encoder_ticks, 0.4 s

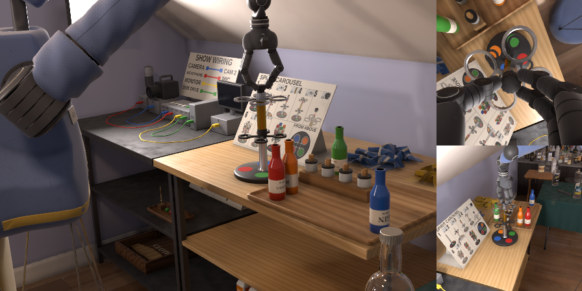R joints 131 -5 -119 82 -63 45 7, 754 211 308, -1 0 -100, -98 17 1, 21, tips 0 -22 175, 15 21 177, -15 22 177. Torso joints 580. Base. Camera 169 -1652 663, 22 94 -27, 97 -24 -6
3535,1991,692,2983,1329,2558,2128,21,0,-22,175,15,21,177,-15,22,177,580,0,0,2048

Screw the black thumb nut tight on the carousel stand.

3505,2007,740,2976,1268,2523,2360,6,0,-3,168,15,8,172,-15,7,172,580,0,0,2048
